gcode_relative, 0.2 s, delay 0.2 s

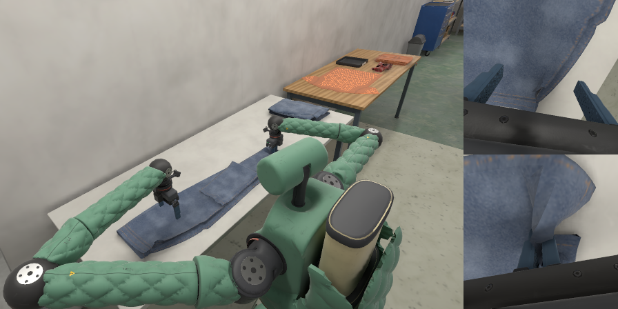R 530 -576 16, -1 0 -100, 1 -100 0, 6. L 545 181 129, 0 1 -100, -100 0 0, 104. Base. Camera -236 599 955, 57 -60 -56, -74 -67 -5

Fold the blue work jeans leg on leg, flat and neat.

T1 G91 G1 X1.8 Y3.7 Z13.1 A-0.3 B0.0 C0.0 S3.1
